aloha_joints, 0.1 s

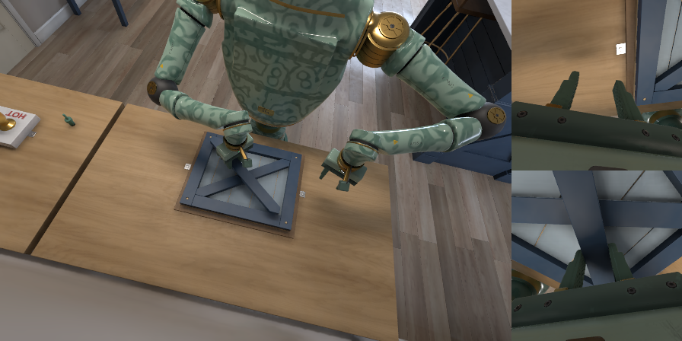R joints 47 19 -70 112 99 -135 71, 332 -42 78, 0 0 -100, 85 -53 0, 35. L joints 72 72 -90 136 98 -96 80, 302 284 127, 0 0 -100, -26 -96 0, 52. Torso joints 412. Base. Camera 706 90 794, -46 -6 -89, -33 94 10
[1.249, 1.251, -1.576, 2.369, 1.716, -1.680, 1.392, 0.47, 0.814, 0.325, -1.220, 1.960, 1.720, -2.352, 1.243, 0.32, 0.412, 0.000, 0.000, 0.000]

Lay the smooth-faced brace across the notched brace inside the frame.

[1.248, 1.251, -1.576, 2.369, 1.715, -1.679, 1.391, 0.47, 0.766, 0.299, -1.222, 1.931, 1.641, -2.326, 1.182, 0.22, 0.413, 0.000, 0.000, 0.001]
